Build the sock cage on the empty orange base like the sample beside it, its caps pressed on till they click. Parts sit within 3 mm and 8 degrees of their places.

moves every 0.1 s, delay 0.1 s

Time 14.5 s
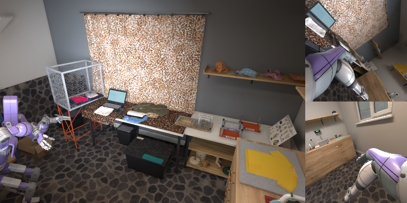C526 R288756564574566514523494403096t515488623i521606624m504606625r487607622e235702515 L266766671588502452452500412096t515512623i521394624m504394625r487393622e168827677

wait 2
Ri501500500r500489501
Ri502500500m501500500r500458494
Rm502500500r502437467
Rm502500500r503451448
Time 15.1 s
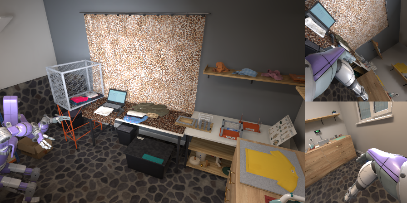C526 R288756564574566514523494403096t515488623i523605624m505606625r488560612e235702515 L266766671588502452452500412096t515512623i521394624m504394625r487393622e168827677

Ri501500500r502480459
Rr501497481
Rr500499493
Rr500500495
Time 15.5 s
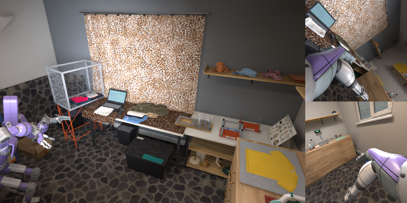C526 R288756564574566514523494403096t515488623i524605624m506606625r490539570e235702515 L266766671588502452452500412096t515512623i521394624m504394625r487393622e168827677

R500498500 L500498500
R499493500e493488503 L500493500e504497492
R499487500e488477505 L499486500e506493487
R499481500e488472506 L499480500e506487487
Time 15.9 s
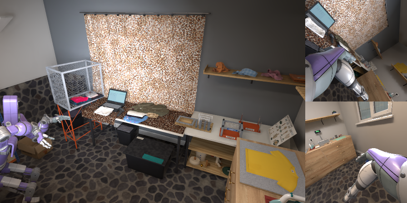C526 R288753564574566514523494403096t515488623i524605624m506606625r490540567e232697516 L266762671588502452452500412096t515512623i521394624m504394625r487393622e170825674

R500477500e488472504 L500477500500500500500e507483490
R500472500500500499500e488473502 L500473500e511480492
R500475500e492477500 L500476500500500500500e508481494
R500479499e496480500 L500479500e504482495
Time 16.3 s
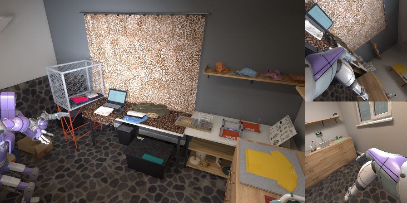C526 R287742564575565514523494403096t515488623i524605624m506606625r490540567e228685517 L266751671588501452452500412096t515512623i521394624m504394625r487393622e174817671

R500480500e498482499 L500480500e503482494
R500480500e499482499 L500480500e504482494
R500479500e498481499 L500479500e503481495
R500479500e498481500 L500479500e503481495
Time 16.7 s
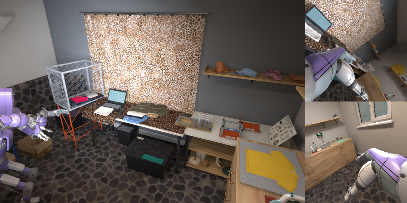C526 R287733563575565514523494403096t515488623i524605624m506606625r490540567e227677517 L266742671588501452452500412096t515512623i521394624m504394625r487393622e176808669

R500479500e499481500 L500479500e503481495
R500480500e499481500 L500480500e502481494
R500480500e499481500 L500480500e502481494
R500479500e499481500 L500479500e502480494
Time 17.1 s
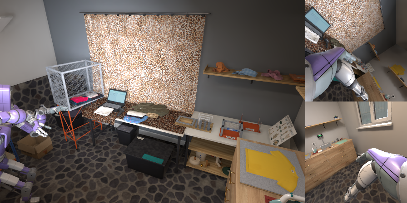C526 R287724563575565514523494403096t515488623i524605624m506606625r490540567e226669517 L266733671588501452452500412096t515512623i521394624m504394625r487393622e177800667

R500480500e500481500 L501480500e501480493
R501481500e500480500 L501480500e500480492
R501484500e501480501 L500484500e497481490
R500490500500500501500e503484502 L500490500e495485488
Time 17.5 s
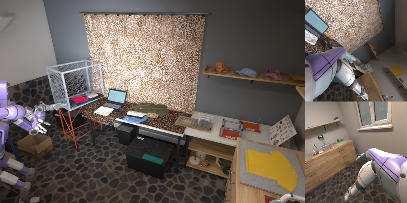C526 R288715563575565514523494403096t515488623i524605624m506606625r490540567e226660517 L266724671588501452452500412096t515512623i521394624m504394625r487393622e177791663

R501496501e503492502 L501497500e497493490
R501500501 L501501500e500499495
Le502501499
L499498500500500500500
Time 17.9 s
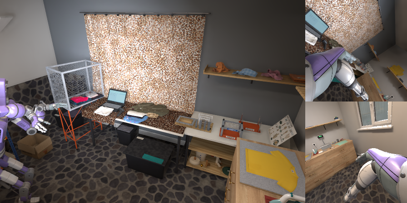C526 R288715564574566514523494403096t515488623i524605624m506606625r490540567e227658518 L266724671588502452452500412096t515512623i521394624m504394625r487393622e176790660

hold
hold
R500499499
R501498495501501500500
R502497489502503500500 L500499500
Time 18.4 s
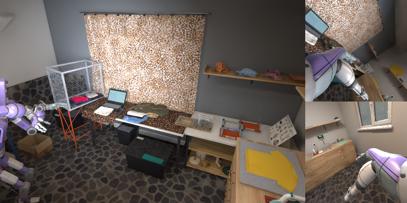C526 R288715563574566514523494403096t515488623i524605624m506606625r490540567e227658516 L266724671588502452452500412096t515512623i521394624m504394625r487393622e176790660

R502495483503504499500
R502494477504506498500e491502483
R502495471505507499500e488504479
R502496466506508499500e487508473
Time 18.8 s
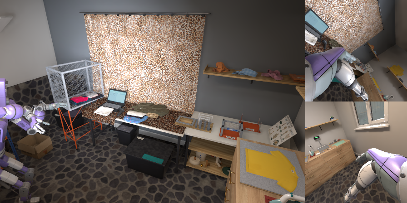C526 R289713555576564512516499401096t515488623i524605624m506606625r490540567e223660509 L266724671588502452452500412096t515512623i521394624m504394625r487393622e176789660

R501498462508509499500e486512470
R500501458509510499500e484516466
R498505458510510500500e484521465
R496511459512510501500e484527464
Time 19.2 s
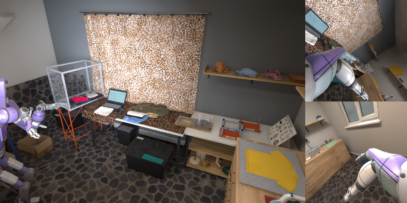C526 R289713538578562509503511401096t515488623i524605624m506606625r490540567e217667494 L266724671588502452452500412096t515512623i521394624m504394625r487393622e176789660

R495517462514509502500e485532464
R495523468515507503500e488537466
R496529476516505504500e491543469
R496536486516503505500
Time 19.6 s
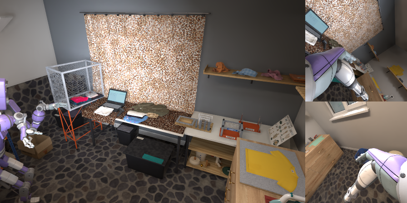C526 R287721522577562514491533406096t515488623i524605624m506606625r490540567e211684478 L266724671588502452452500412096t515512623i521394624m504394625r487393622e176789660

R497543497516500506500
R499546510516496507500e508556485
R500547524515492508500e515556493
R500544538513488507500e523554501
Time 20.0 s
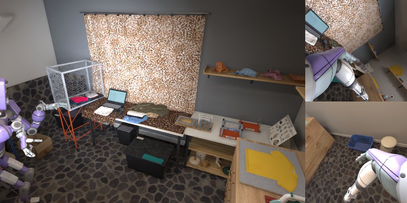C526 R286740524570564532489554417096t515488623i524605624m506606625r490540567e215708472 L266724671588502452452500412096t515512623i521394624m504394625r487393622e176789660

R498540552512484507500e528553509
R496534564510481506500e534548517
R493525573508478503500e539539527
R488518579506475502500e541531532
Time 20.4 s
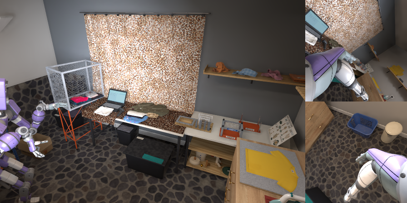C526 R284756550552562559504567426096t515488623i524605624m506606625r490540567e229729479 L266724671588502452452500412096t515512623i521394624m504394625r487393622e176789660

R481512582504473500500e543521540
R475506581502472498500e542513543
R470502577499471496500e541504548
R466500570496471494500e538494550
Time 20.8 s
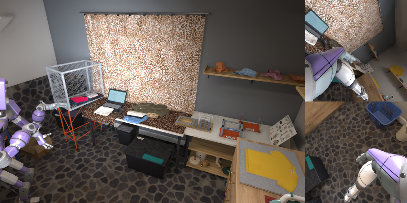C526 R274761586524559577533570436096t515488623i524605624m506606625r490540567e248736499 L266724671588502452452500412096t515512623i521394624m504394625r487393622e176789660

R462500563494470492500e534486552
R460501555493471490500e528480553
R462503543491474489500e522475549
R463504535490475487500e517470549
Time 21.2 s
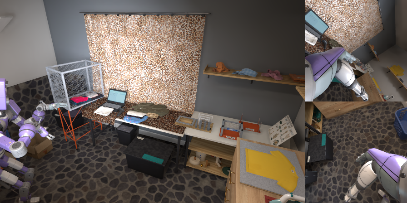C526 R256761612498566575567557452096t515488623i524605624m506606625r490540567e261727522 L266724671588502452452500412096t515512623i521394624m504394625r487393622e176789660

R468507526489477487500e512469545
R473509519488479487500e507467543
R478510512487481487500e502468540
R483509507488484487500e499469535
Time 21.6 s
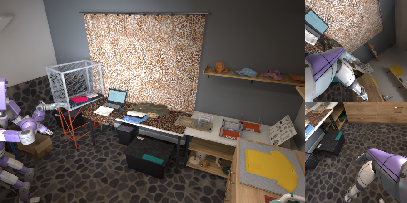C526 R243765622490579560589534470096t515488623i524605624m506606625r490540567e264714541 L266724672588502452452500412096t515512623i521394624m504394625r487393622e177789660

R488510503489486487500e496471532
R493509500490488488500e495474526
R496507498490490490500e493478523
R498506497491492491500e494481519
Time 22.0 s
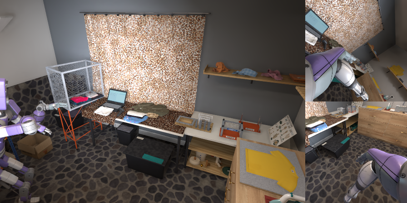C526 R238770623496589545598512486096t515488623i524605624m506606625r490540567e262702553 L266724671588502452452500412096t515512623i521394624m504394625r487393622e176789660

R499505497494494493500e493485516
R500504498495496495500e497490509
R501502499497497497500e496494507
hold
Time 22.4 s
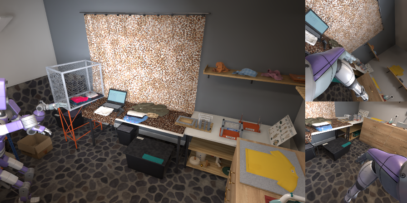C526 R238772621501593536600501494096t515488623i524605624m506606625r490540567e260698558 L266724671588502452452500412096t515512623i521394624m504394625r487393622e176790660

R500499500500500499500
hold
hold
R500500500
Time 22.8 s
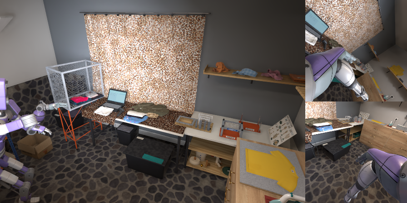C526 R238772621502593536600500494096t515488623i524605624m506606625r490540567e260697558 L266724671588502452452500412096t515512623i521394624m504394625r487393622e176789660

B502499500
B505498500
B508496501
B512495501
B516493501
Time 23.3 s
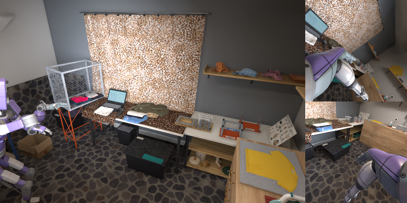C526 R241772621502593536600500494096t515488623i524605624m506606625r490540567e264697558 L268724671588502452452500412096t515512623i521394624m504394625r487393622e180789660

B519492501
B522490502
B525489502
B528487502
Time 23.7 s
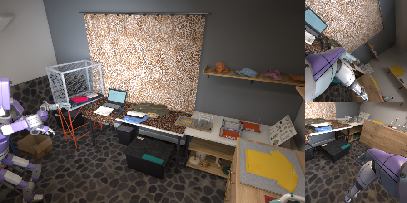C526 R250772621502593536600500495096t515488623i524605624m506606625r490540567e274697558 L278724671588502453453500412096t515512623i521394624m504394625r487393622e190789659

B531486502
B535485502
B538483502
B541482503
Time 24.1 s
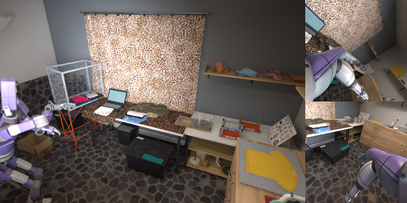C526 R265772620502593536600500495096t515488623i524605624m506606625r490540567e290697557 L293724671588502453453500412096t515512623i521394624m504394625r487393622e206789658

B543481503
B546480503
B548479503
B551477504
